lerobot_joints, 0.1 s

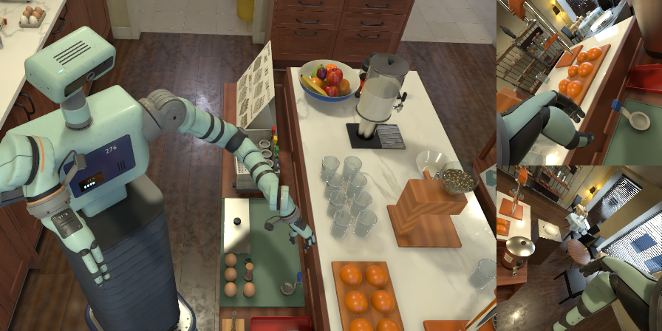R joints 130 70 -82 93 -113 110 -163, 432 -181 736, 0 0 -100, 100 0 0, 81, tips 13 -10 103, 18 89 104, 3 90 105. L joints 10 48 -12 98 47 -83 71, 461 423 197, -1 -1 -100, -90 -44 1, 27, tips 13 -20 105, 18 -59 105, 4 -59 105. Torso joints 440. Base. Camera 880 -260 1420, -47 47 -74, 66 75 5
{"right_j1.pos": 130.3, "right_j2.pos": 70.1, "right_j3.pos": -82.4, "right_j4.pos": 93.5, "right_j5.pos": -113.3, "right_j6.pos": 109.6, "right_j7.pos": -163.1, "right_grip.pos": 100, "right_thumb_x.pos": 12.6, "right_thumb_y.pos": -10.3, "right_thumb_z.pos": 103.3, "right_index_x.pos": 17.8, "right_index_y.pos": 89.0, "right_index_z.pos": 104.3, "right_middle_x.pos": 3.4, "right_middle_y.pos": 89.6, "right_middle_z.pos": 105.3, "left_j1.pos": 10.4, "left_j2.pos": 47.9, "left_j3.pos": -12.5, "left_j4.pos": 98.1, "left_j5.pos": 47.0, "left_j6.pos": -82.5, "left_j7.pos": 71.0, "left_grip.pos": 33, "left_thumb_x.pos": 12.5, "left_thumb_y.pos": -19.8, "left_thumb_z.pos": 104.7, "left_index_x.pos": 17.5, "left_index_y.pos": -59.2, "left_index_z.pos": 105.2, "left_middle_x.pos": 3.6, "left_middle_y.pos": -59.4, "left_middle_z.pos": 105.2, "t1.pos": 440.2, "forward.pos": 0.0, "left.pos": 0.0, "turn_left.pos": 0.0}

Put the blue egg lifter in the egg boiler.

{"right_j1.pos": 130.4, "right_j2.pos": 70.2, "right_j3.pos": -82.3, "right_j4.pos": 93.5, "right_j5.pos": -113.3, "right_j6.pos": 109.6, "right_j7.pos": -163.1, "right_grip.pos": 100, "right_thumb_x.pos": 12.6, "right_thumb_y.pos": -10.3, "right_thumb_z.pos": 103.3, "right_index_x.pos": 17.8, "right_index_y.pos": 89.0, "right_index_z.pos": 104.3, "right_middle_x.pos": 3.4, "right_middle_y.pos": 89.6, "right_middle_z.pos": 105.3, "left_j1.pos": 19.6, "left_j2.pos": 36.9, "left_j3.pos": -14.7, "left_j4.pos": 89.7, "left_j5.pos": 37.5, "left_j6.pos": -95.2, "left_j7.pos": 88.4, "left_grip.pos": 34, "left_thumb_x.pos": 12.6, "left_thumb_y.pos": -19.6, "left_thumb_z.pos": 104.7, "left_index_x.pos": 17.2, "left_index_y.pos": -58.9, "left_index_z.pos": 105.2, "left_middle_x.pos": 3.9, "left_middle_y.pos": -59.1, "left_middle_z.pos": 105.1, "t1.pos": 440.3, "forward.pos": 0.1, "left.pos": -0.1, "turn_left.pos": 0.0}
